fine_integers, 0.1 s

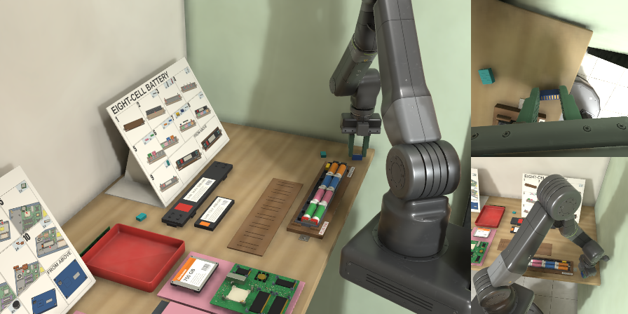R 374 -332 31, 0 0 -100, -80 -60 0, 29. Base. Camera -291 1043 842, 56 -67 -49, -77 -64 -1
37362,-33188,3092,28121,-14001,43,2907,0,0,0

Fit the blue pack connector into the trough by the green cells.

37339,-32796,5155,28155,-13938,32,2017,-3,1,0
